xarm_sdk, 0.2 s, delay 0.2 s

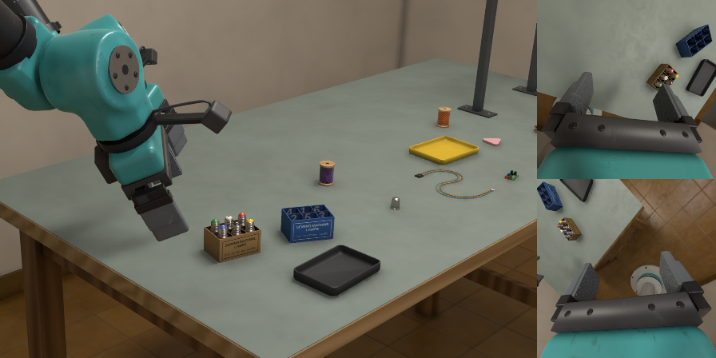R 535 -286 246, 46 12 -88, -27 -93 -26, 94. L 648 106 166, 44 17 -88, 58 -81 13, 94. Camera 214 -1195 675, 41 83 -39, 90 -43 4
right.set_servo_cartesian([535.4, -286.4, 246.1, -163.5, -23.0, -22.9])
right.set_gripper_position(850)
left.set_servo_cartesian([647.9, 105.9, 166.2, 171.7, -26.8, 39.4])
left.set_gripper_position(850)

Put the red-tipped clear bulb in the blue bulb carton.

right.set_servo_cartesian([535.4, -286.4, 246.0, -163.4, -23.0, -22.9])
left.set_servo_cartesian([713.4, 48.5, 140.4, 177.3, -34.7, 43.5])
